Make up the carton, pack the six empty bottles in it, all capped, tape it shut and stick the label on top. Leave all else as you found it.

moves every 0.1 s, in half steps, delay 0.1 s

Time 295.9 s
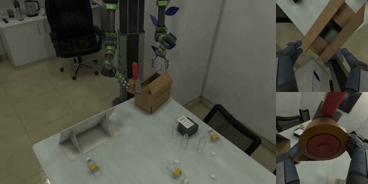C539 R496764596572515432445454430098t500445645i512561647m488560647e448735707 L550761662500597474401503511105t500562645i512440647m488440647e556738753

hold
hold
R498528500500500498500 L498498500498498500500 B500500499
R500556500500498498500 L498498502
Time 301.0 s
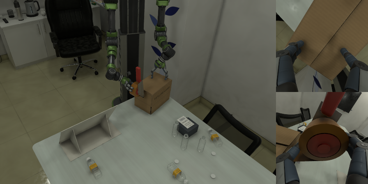C539 R503777606572513431443454432098t500445645i512561647m488560647e450737716 L551789661500596474401503513103t500560645i512443647m488436646e556738758

R509432515494498505500 Lt500500501i500498500m500505501
R512446517492500505500
R512460517494500505500 Li500499500m500504501
R512474517494500503500 Li500499500
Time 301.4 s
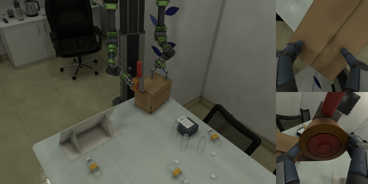C539 R504767609571513431445449434098t500445645i512561647m488560647e450737721 L551789661500596474401503513105t500561646i512441647m488437646e556738758

R511480515494500503500
R514486517492500505500
R516490523494500505500
R518492524494500505500 Lt500499500m500504501
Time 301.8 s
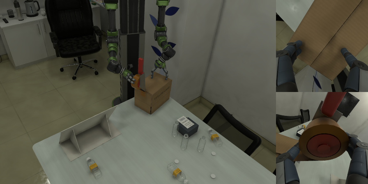C539 R506764610571512430446445436098t500445645i512561647m488560647e450738724 L551789661499596474401503513105t500561646i512440647m488437646e556738758

R514496519 Li500501500
hold
R502498504
R500498502 Li500499500
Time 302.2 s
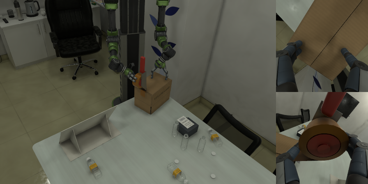C539 R508764613571512430447444437098t500445645i512561647m488560647e450738726 L551789661499596474401503513105t500561646i512441647m488437646e556738758

Lt500499500
hold
Lm500503501
hold
Lt500500501
hold
hold
R500500500
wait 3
R500500502
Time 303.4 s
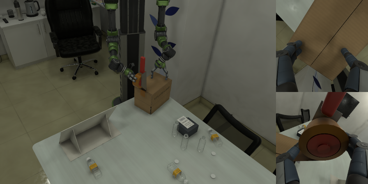C539 R508764613571512430447444436098t500445645i512561647m488560647e450738726 L551789661499596474401502513106t500561646i512440647m488437646e556738758

R500502502 Lt500499500
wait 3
R500502502
R502502504498500502500 L500508504
R512502517496500504500 L500496504
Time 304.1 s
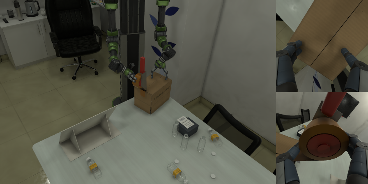C539 R508764613571512430447444436099t500445645i512561647m488560647e450738726 L551789661499596474401502513106t500561645i512440647m488437646e556738758

R523500530493500507500 L500486502502500498500
R530498539491500507500 L502476498508494497500t500500501
R532496543489500509500 L505472493516486499500t500501500i500498500m500500501
R528496540485500511500 L511478489528472501500t500502500
